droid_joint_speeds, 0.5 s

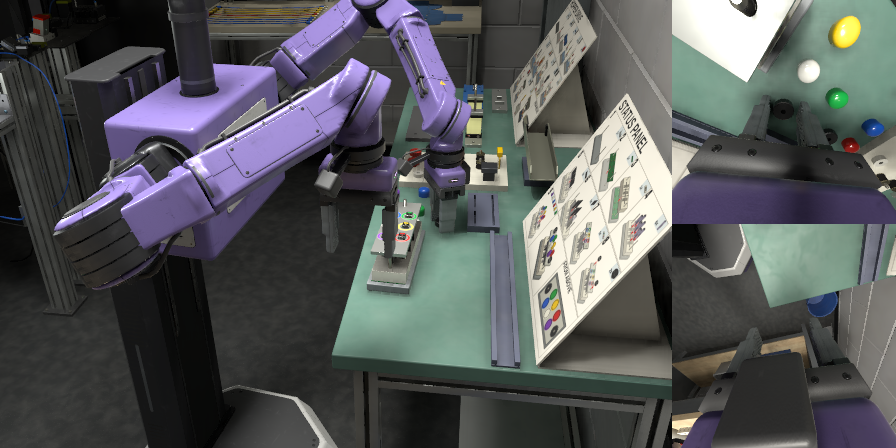R joints 123 64 83 114 -18 -133 7, 420 -259 182, 0 0 -100, 100 6 0, 70. L joints 133 27 43 109 -37 -71 106, 466 126 15, 0 0 -100, -50 87 0, 39. Torso joints 655. Camera 662 -1039 672, -29 82 -49, 95 31 -4

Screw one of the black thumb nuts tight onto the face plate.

[0.00, 0.00, 0.00, 0.00, 0.00, 0.00, 0.00, 0.26, 0.00, 0.01, 0.00, 0.01, -0.01, 0.02, 0.00, 0.84, 0.000]
